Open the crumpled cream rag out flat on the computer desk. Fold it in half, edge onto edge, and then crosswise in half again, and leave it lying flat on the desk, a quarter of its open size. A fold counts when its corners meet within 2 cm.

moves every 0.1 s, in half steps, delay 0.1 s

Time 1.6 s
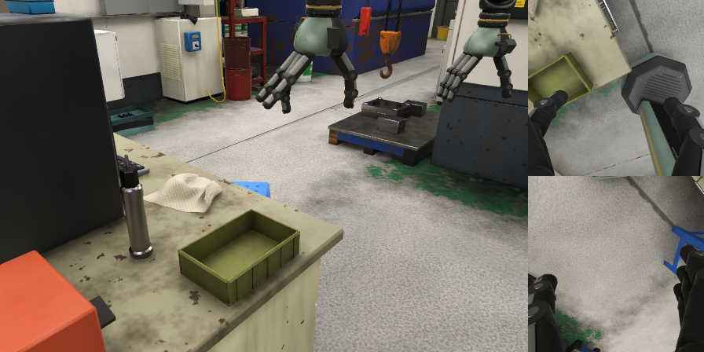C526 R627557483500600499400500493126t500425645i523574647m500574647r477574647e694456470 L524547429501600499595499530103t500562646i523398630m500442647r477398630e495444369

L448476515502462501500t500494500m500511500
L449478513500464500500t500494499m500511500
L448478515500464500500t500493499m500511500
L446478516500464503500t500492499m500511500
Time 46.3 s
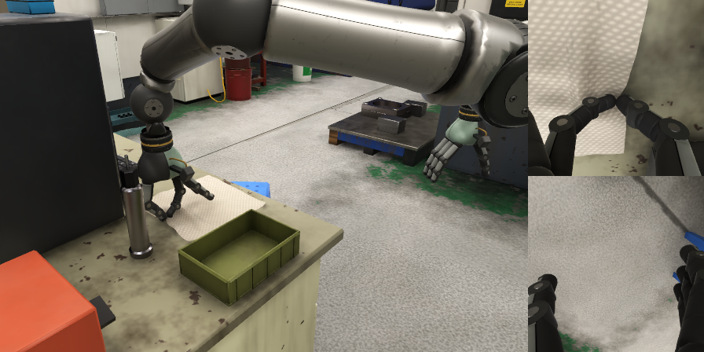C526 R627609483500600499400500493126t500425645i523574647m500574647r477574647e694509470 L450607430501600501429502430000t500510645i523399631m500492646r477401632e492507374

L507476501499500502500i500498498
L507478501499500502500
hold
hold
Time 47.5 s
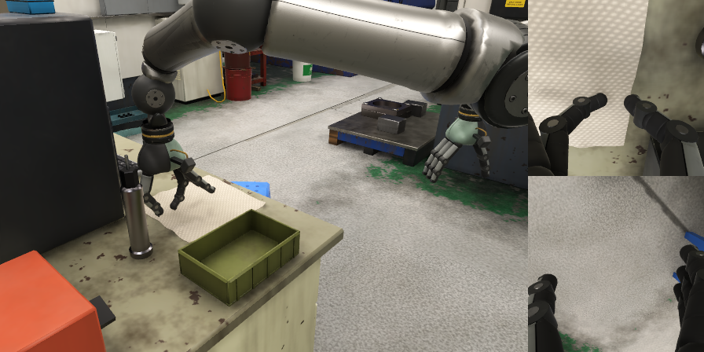C526 R627609483500600499400500493126t500425645i523574647m500574647r477574647e694509469 L450603430500600500429500430021t500520645i523399630m500481647r477399631e493505374

hold
L501498496
L499500494
hold
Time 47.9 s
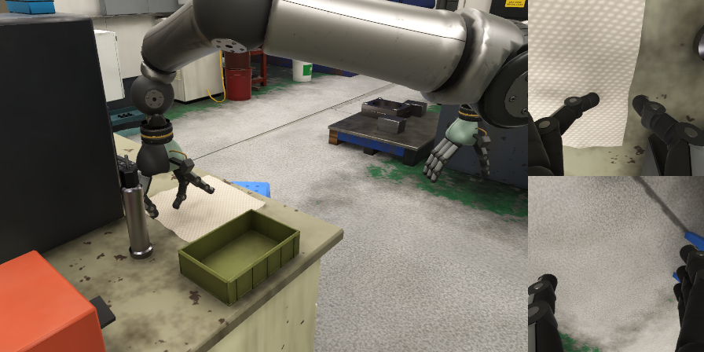C526 R627609483500600499400500493126t500425645i523574647m500574647r477574647e694509469 L450603429500600500429500430036t500527645i523399630m500474647r477399631e493505374

L501502496
L501510496
L501514496
L502508497
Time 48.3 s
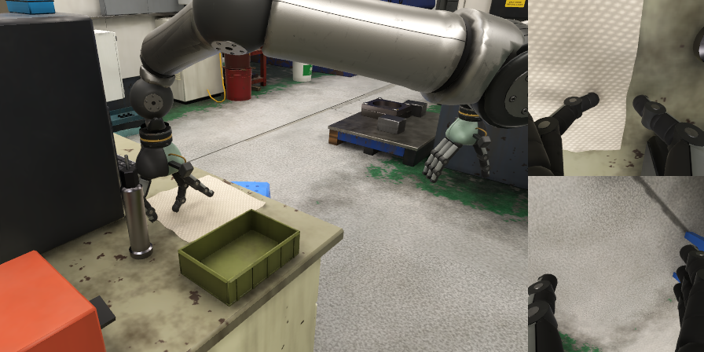C526 R627609483500600499400500493126t500425645i523574647m500574647r477574647e694509470 L449605429500600500429500430036t500528645i523399630m500474647r477399631e493506374

hold
hold
hold
L501500498
L501502498
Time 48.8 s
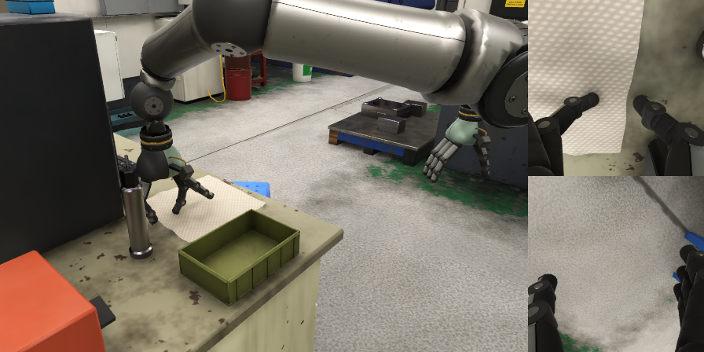C526 R627609483500600499400500493126t500425645i523574647m500574647r477574647e694509470 L449606429500600500429500430036t500528645i523399630m500474647r477399631e492506374

L502504497
L502504497
L502504497
Lm500499500
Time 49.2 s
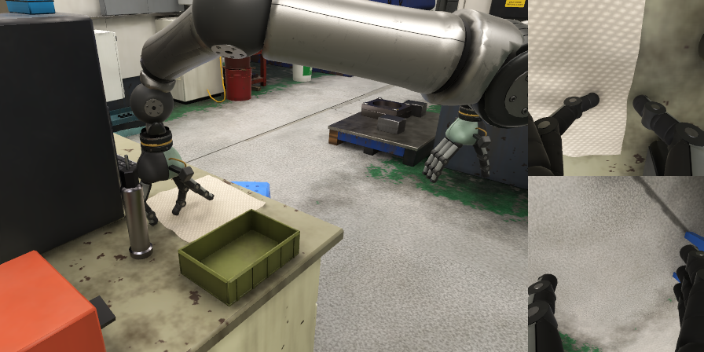C526 R627609483500600499400500493126t500425645i523574647m500574647r477574647e694509470 L449607429500600500429500430036t500528645i523399630m500474646r477399631e492507374

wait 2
Lt500497500i500499499m500501501
Lt500495500m500504501
Lt500495500
Lt500495500i500498498m500504501
Lt500495500m500504500
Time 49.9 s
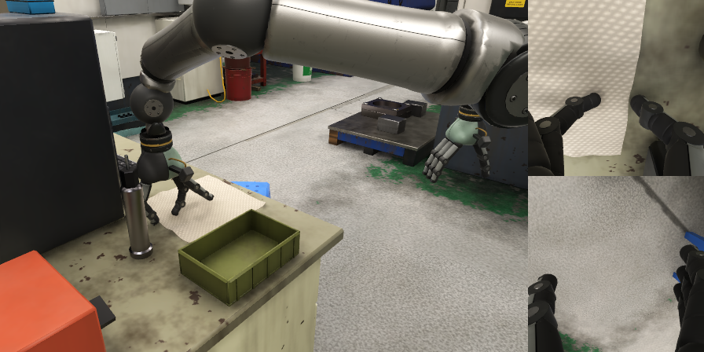C526 R627609483500600499400500493126t500425645i523574647m500574647r477574647e694509469 L449607429500600500429500430030t500524645i523399631m500477646r477399631e492507374

Lt500495500m500504500
Lt500495500m500504500
Lt500495500m500504501
Lt500495500m500504501
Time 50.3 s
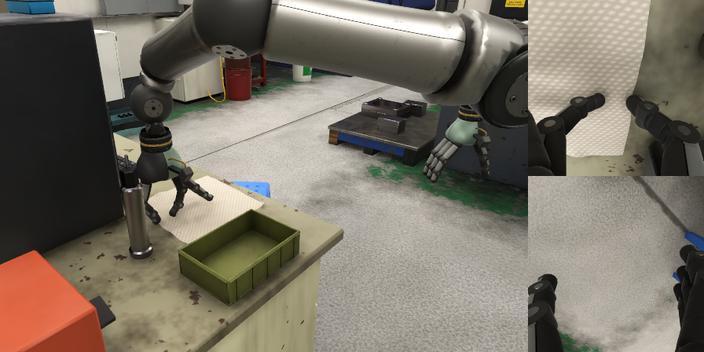C526 R627609483500600499400500493126t500425645i523574647m500574647r477574647e694509469 L449607429500600500429500430021t500520645i523400631m500481646r477399631e492507374

Lt500495500m500504501
L502504497t500495500m500504500
L502506497t500495500m500505500
Lt500498500m500502500
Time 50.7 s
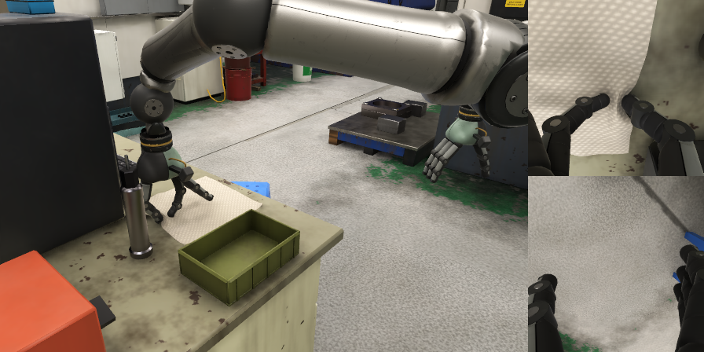C526 R627609483500600499400500493126t500425645i523574647m500574647r477574647e694509470 L449607429500600500429500430011t500515645i523400631m500486646r477399631e492507374

Lt500489495i500500499m500516493r500501500
L504504498t500480490i500503502m500528485r500504503
L504504498t500481490i500506504m500526485r500506505
Lt500484493i500505504m500521489r500506504
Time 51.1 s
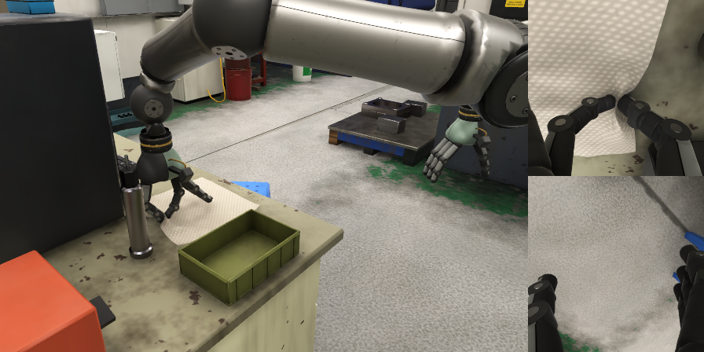C526 R627609483500600499400500493126t500425645i523574647m500574647r477574647e694509469 L449607429500600500429500430000t500510644i523403634m500493644r477402634e492507374

Lt500486494i500503502m500519490r500504503
Lt500487494i500502501m500518491r500503502
Lm500517492
Lt500488495i500504502m500516492
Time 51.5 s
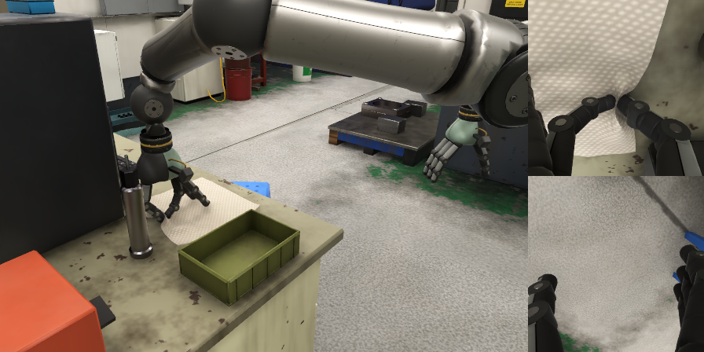C526 R627609483500600499400500493126t500425645i523574647m500574647r477574647e694509470 L449607429500600500429499430000t500510644i523410639m500493644r477411640e492507374

L504492501t500489495i500505503m500515493r500499499
L512478507i500506503
L520462513t500490496i500505503m500514494
L528448522i500504502m500513494r500497498e507470508
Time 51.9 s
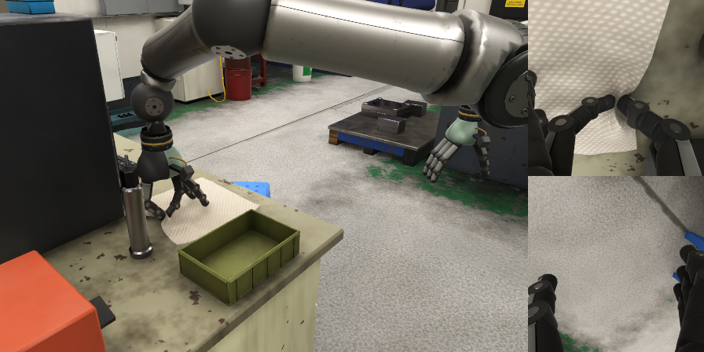C526 R627609483500600499400500493126t500425645i523574647m500574647r477574647e694509470 L450606429500600500429500430000t500510644i523415642m500493645r477414642e492506374

L533446526i500504502e509462517
L540450534t500491496i500502501m500512494e512458520
L543456536501502498500i500502501m500511495e511466521
L537462531t500492497i500502501e508476519
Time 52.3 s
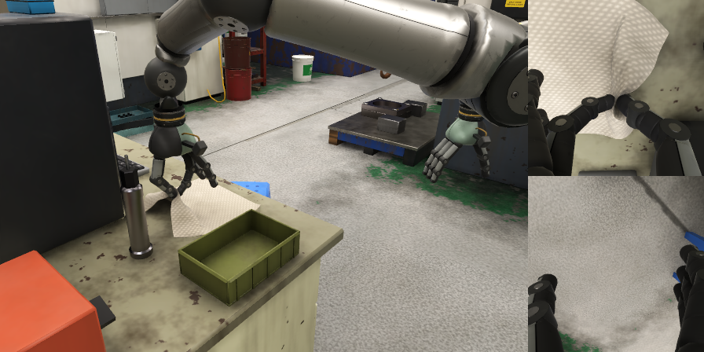C526 R627609483500600499400500493126t500425645i523574647m500574647r477574647e694509470 L456595436500600500429500430000t500510644i523419644m500492645r477415642e494498376

L527472521m500510496e508482516
L517484511t500493497i500501500
Lm500509496
Li500501500
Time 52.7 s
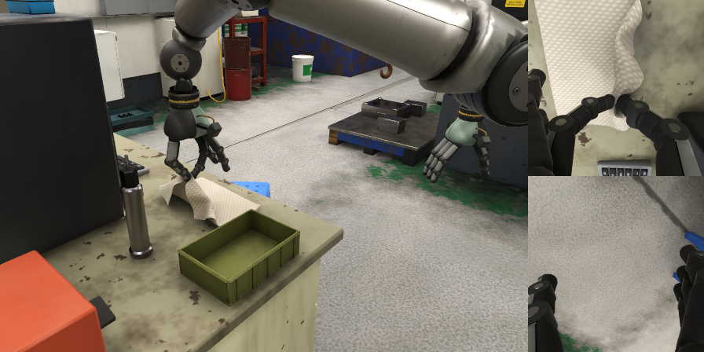C526 R627609483500600499400500493126t500425645i523574647m500574647r477574647e694509469 L462590441500600500428500430000t500510644i523421645m500492645r477414642e496494379

Lt500494498m500508497
hold
Lm500507497
Lt500495498
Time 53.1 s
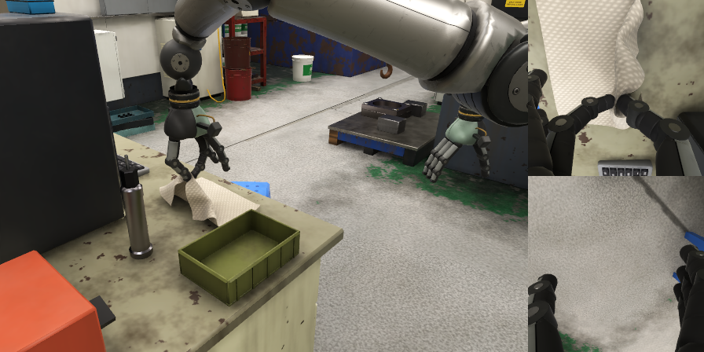C526 R627609483500600499400500493126t500425645i523574647m500574647r477574647e694509469 L462590441500600500428500430000t500510644i523422645m500492645r477414642e496494379

Lm500506498
Lt500496498i500498499m500505498r500496497
Li500497498r500495497
Lt500497499i500495498m500504499r500494496
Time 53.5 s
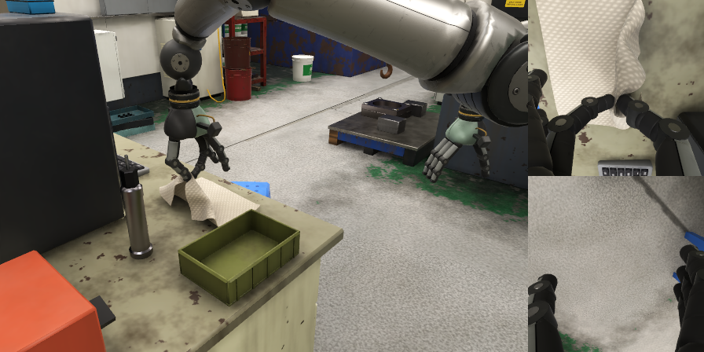C526 R627609483500600499400500493126t500425645i523574647m500574647r477574647e694509469 L462590441500600500428500430000t500510645i523422645m500492645r477414642e496494379

Li500494497r500493496
Li500495497r500495496
Li500496498m500503499r500496497
Lt500497499i500495498r500499499
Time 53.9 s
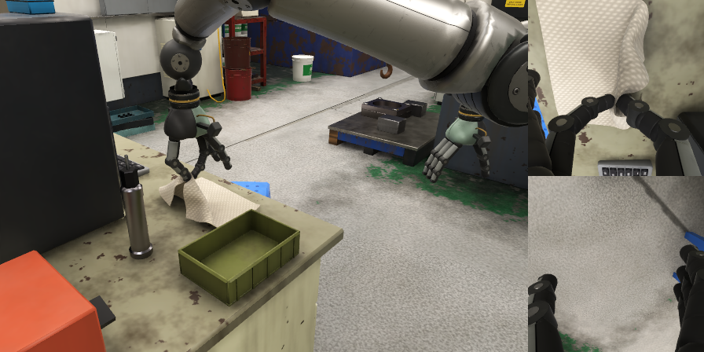C526 R627609483500600499400500493126t500425645i523574647m500574647r477574647e694509469 L462590441500600500428500430001t500510645i523416642m500492646r477409639e496494379

Lt500498499i500495497m500501499
Li500495497m500501500r500499499
Li500495496
Li500495496r500497498
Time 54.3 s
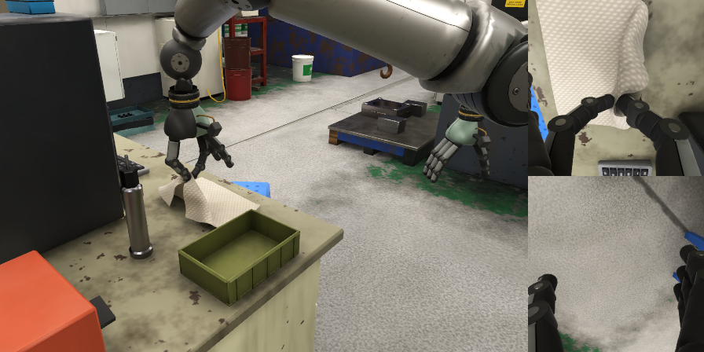C526 R627609483500600499400500493126t500425645i523574647m500574647r477574647e694509469 L462590441500600500428500430001t500510645i523410639m500491646r477408637e496494379

Li500497498
L508500503t500499500i500497498m500501500
L522504520r500499499
L537510534i500498498r500498498
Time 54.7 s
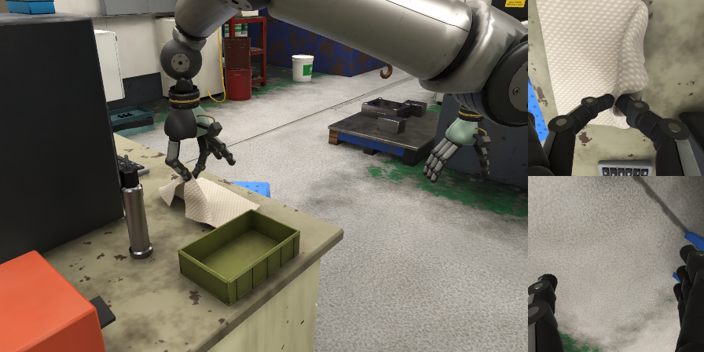C526 R627609483500600499400500493126t500425645i523574647m500574647r477574647e694509469 L462590442500600500428500430001t500510645i523405635m500491646r477405635e496494379

L545520543i500497498r500497498
L545530543500498500500i500497498r500497498
L538536535i500497498r500498498
L529534525m500501500r500498498
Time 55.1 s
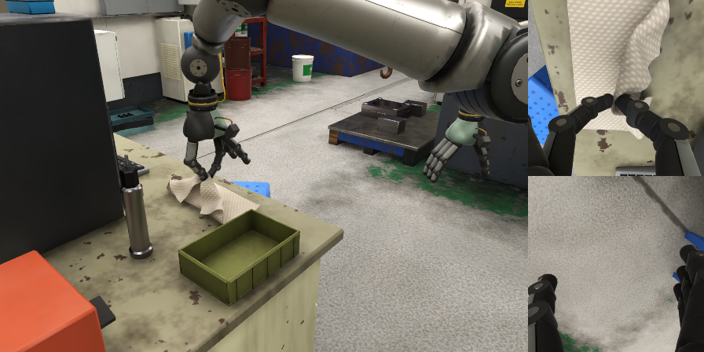C526 R627609483500600499400500493126t500425645i523574647m500574647r477574647e694509469 L471594451500600500429500430001t500510645i523402633m500491646r477402633e496496385

L522532520i500499499r500498498
L516524512
L509510505i500499499
L504500501r500496496
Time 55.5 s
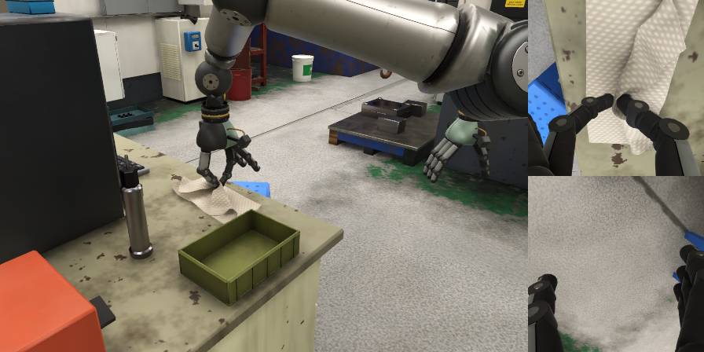C526 R627609483500600499400500493126t500425645i523574647m500574647r477574647e694509469 L475602455500600499429500430001t500510645i523401632m500491647r477403634e495499390

hold
hold
hold
hold
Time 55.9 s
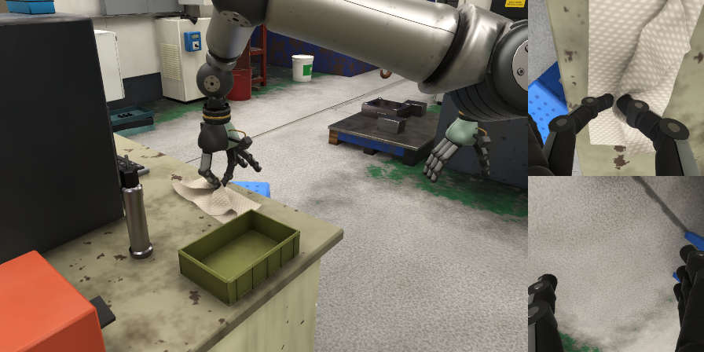C526 R627609483500600499400500493126t500425645i523574647m500574647r477574647e694509469 L476602456500600500429500430001t500510645i523400631m500491647r477403634e495499390

L500496497
hold
hold
hold
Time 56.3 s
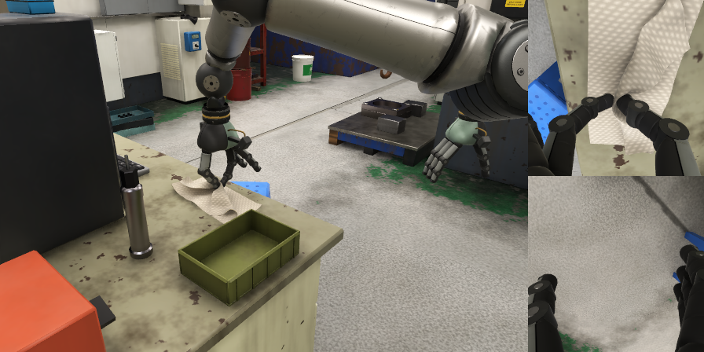C526 R627609483500600499400500493126t500425645i523574647m500574647r477574647e694509469 L475602456500600500429500430001t500510645i523400631m500491647r477403634e495499390

hold
hold
hold
hold
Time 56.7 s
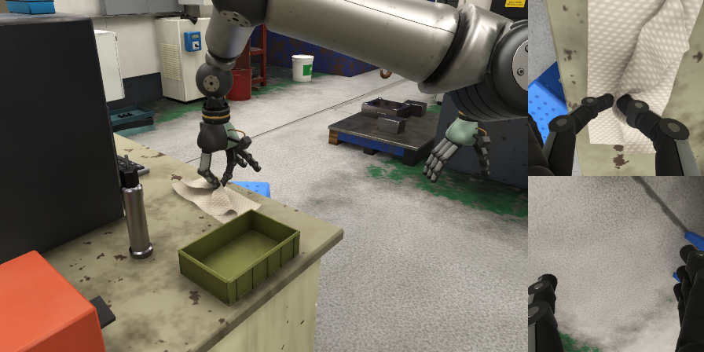C526 R627609483500600499400500493126t500425645i523574647m500574647r477574647e694509469 L475602456500600500429500430001t500510645i523400631m500491647r477403634e495499390

hold
hold
hold
hold
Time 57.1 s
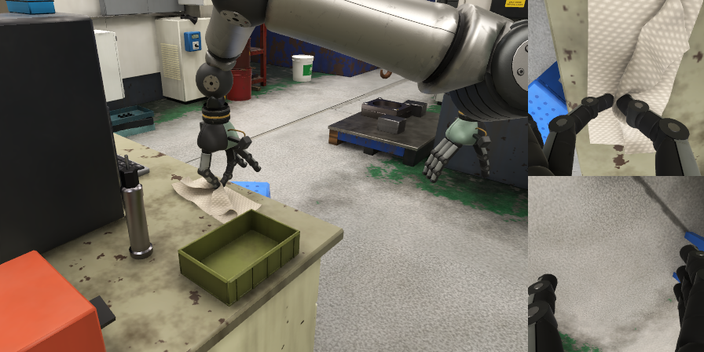C526 R627609483500600499400500493126t500425645i523574647m500574647r477574647e694509469 L475602456500600500429500430001t500510645i523400631m500491647r477403634e495499390

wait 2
L503496500r500498498
L504494501t500501500i500499499m500498500
L504494501t500508500i500498499m500492500
L504494501t500513500i500498498m500488500r500496497
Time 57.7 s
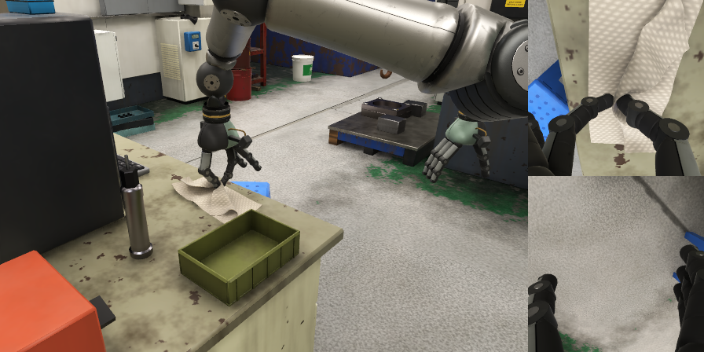C526 R627609483500600499400500493126t500425645i523574647m500574647r477574647e694509469 L476602456500600500429500430002t500510645i523400631m500490647r477405636e496499391

L506494502t500513500m500488500
L506494502i500499499r500495496
L506494499r500496496
L506492499r500496496
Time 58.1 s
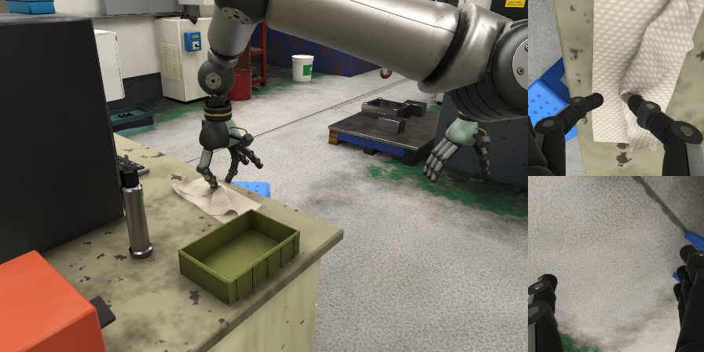C526 R627609483500600499400500493126t500425645i523574647m500574647r477574647e694509469 L476601457500600500429500430027t500523645i523398629m500478647r477401633e496498391

L504482498r500496496
L505472494t500501500r500498498
L509464479
L511460463e498488460
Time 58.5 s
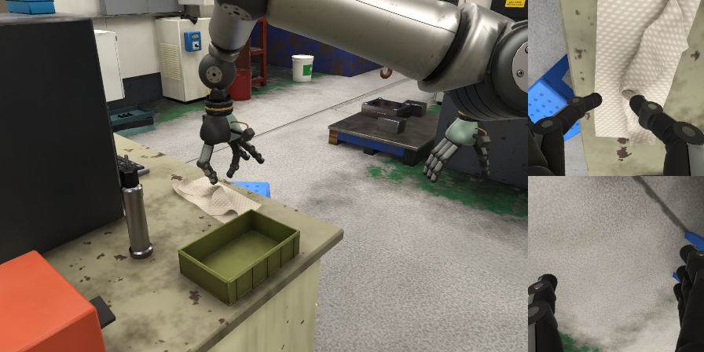C526 R627609483500600499400500493126t500425645i523574647m500574647r477574647e694509469 L477597456500600500429500430030t500524645i523397629m500477647r477402633e496497390

L513468441e503472447
L515480425r500497498e511458440
L515488428e512464446
L513492444r500496497
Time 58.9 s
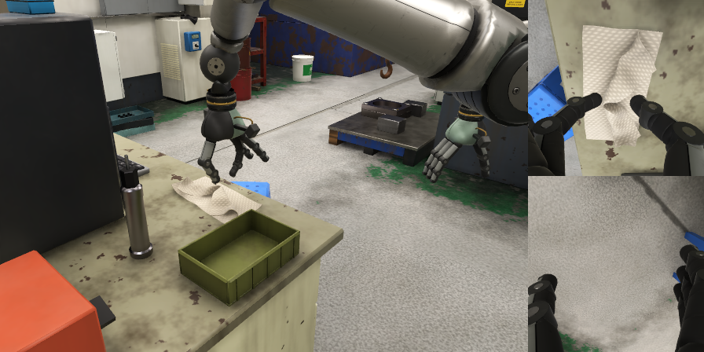C526 R627609483500600499400500493126t500425645i523574647m500574647r477574647e694509470 L480592444500600500429500430030t500525645i523397629m500477647r477402634e497492378

L507496468r500496496
hold
Lr500497497
L501498498r500498498
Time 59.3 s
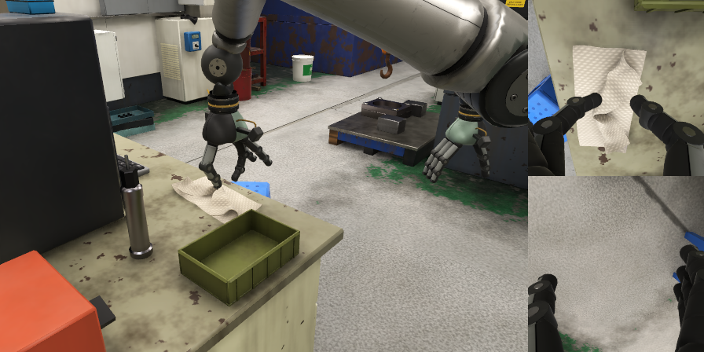C526 R627609483500600499400500493126t500425645i523574647m500574647r477574647e694509470 L481591438500600500429500430030t500525645i523397629m500477647r477401632e498488372

hold
L498498499501506498500
L493500502504514495500
L489502504506520492500r500497498
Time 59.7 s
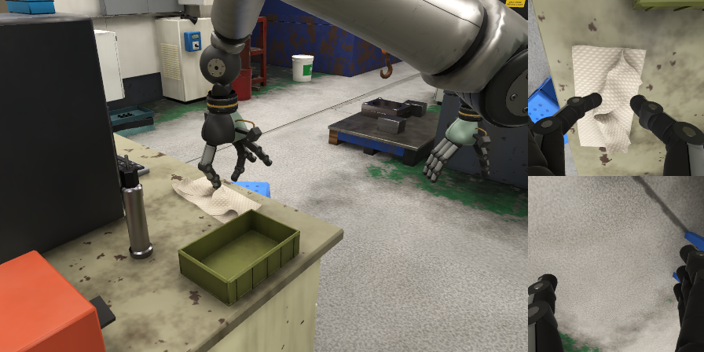C526 R627609483500600499400500493126t500425645i523574647m500574647r477574647e694509470 L481591439501600500427501432030t500525645i523397629m500477647r477402633e498488372

L487504507506526489500
L484506510507532488500r500496496
L483508509505532487500r500497497
L483508509505532487500
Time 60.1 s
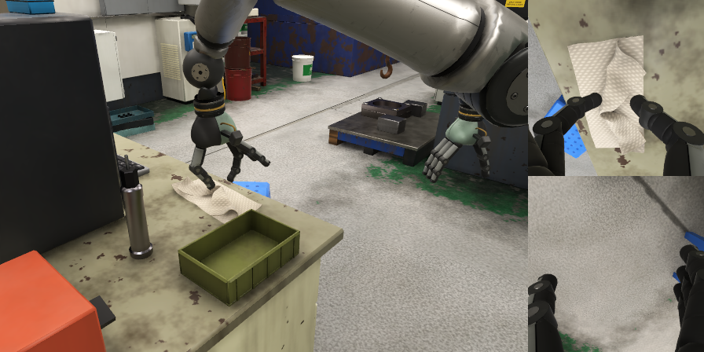C526 R627609483500600499400500493126t500425645i523574647m500574647r477574647e694509470 L477593441511599504415511449030t500525645i523397629m500477647r477399631e498490373

L485506509507532488500
L485506509508534486500
L485508509508534486500
L487510507505530487500
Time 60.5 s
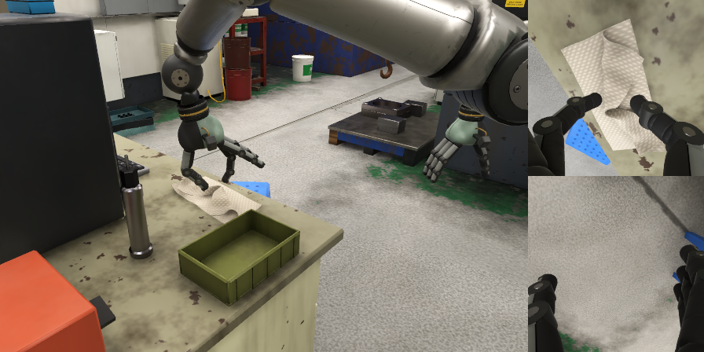C526 R627609483500600499400500493126t500425645i523574647m500574647r477574647e694509470 L474595443522597505407523472030t500525645i523397629m500477647r477398629e497492379

L491512505503524490500
L493520505503518492500
L496530505503512492500
L502530501502508494500
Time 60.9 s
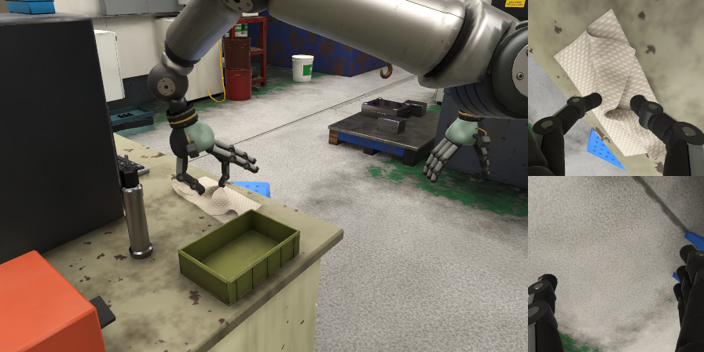C526 R627609483500600499400500493126t500425645i523574647m500574647r477574647e694509470 L471599445530595504405531489030t500525645i523397629m500477647r477398629e496495387

L508522499501506496500t500499500m500501500
L513512500500504497500t500495500m500504500
L516502500m500505500
L513498500t500495500m500505500
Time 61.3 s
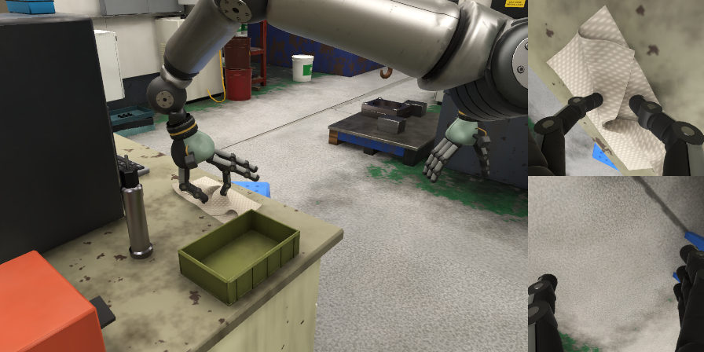C526 R627609483500600499400500493126t500425645i523574647m500574647r477574647e694509470 L473604445534594502406534493026t500523645i523397629m500479647r477398629e496498391

Lt500495500m500505500
L504496498t500495500m500505500
L504496498t500495500m500505500
L505498497t500495500m500505500
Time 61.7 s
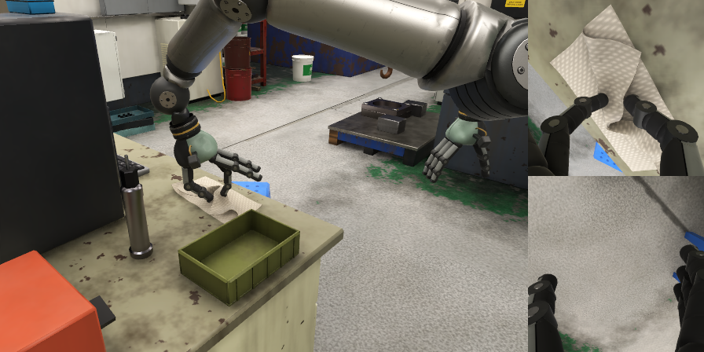C526 R627609483500600499400500493126t500425645i523574647m500574647r477574647e694509470 L474604445534594502406534493015t500517645i523397629m500485647r477398629e496498390

L505498497t500495500m500505500
Lt500492497i500502502m500512495r500501501
L504496498t500483492i500505505m500525487r500505504
Lt500480490i500506505m500528483r500506505
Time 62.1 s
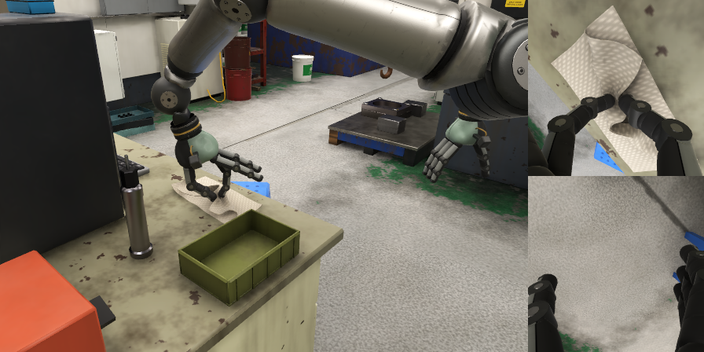C526 R627609483500600499400500493126t500425645i523574647m500574647r477574647e694509470 L475604445534594502406534493000t500510644i523398630m500494644r477398630e496498390

L504498498t500487494i500506505m500518491r500506505
L504498498t500490495i500506505m500514493r500506505
Lt500492497i500506505m500511495r500507505
Lt500493497i500507505m500509496r500507505
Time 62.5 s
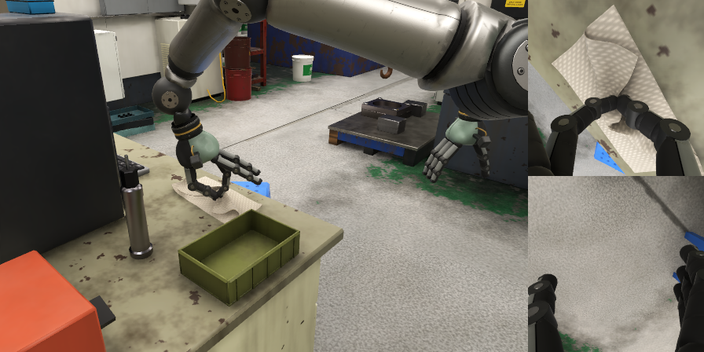C526 R627609483500600499400500493126t500425645i523574647m500574647r477574647e694509470 L475604445534594502406534493000t500508643i523405636m500496644r477405636e496498390

Lt500503502i500498498m500494503r500496497
L502496497i500489491r500489491
L498484496502506504500
L494472495502510507500m500498501r500493494
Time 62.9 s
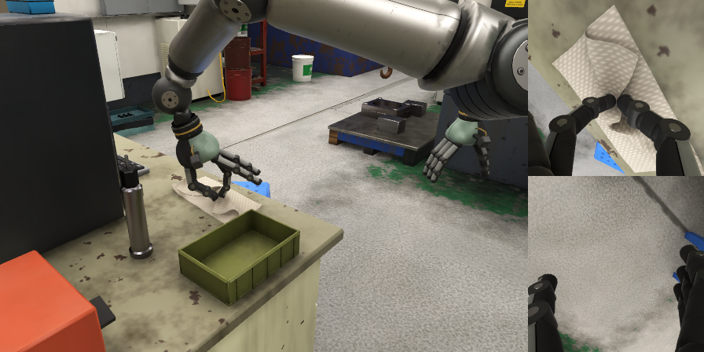C526 R627609483500600499400500493126t500425645i523574647m500574647r477574647e694509470 L475603445534594502406534493001t500510645i523402633m500492646r477402633e496498390

L495476496
hold
hold
hold
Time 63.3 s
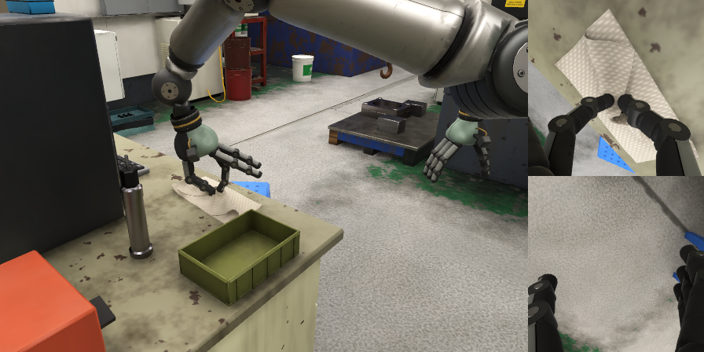C526 R627609483500600499400500493126t500425645i523574647m500574647r477574647e694509470 L474600445531595502405531497003t500511645i523398629m500491647r477398629e497495389

L501494496500508503500t500502500m500498500
L499490494501516508500t500506500m500495500
L499486492501522511500t500509500m500491500
L497484490502528514500t500511500m500489500
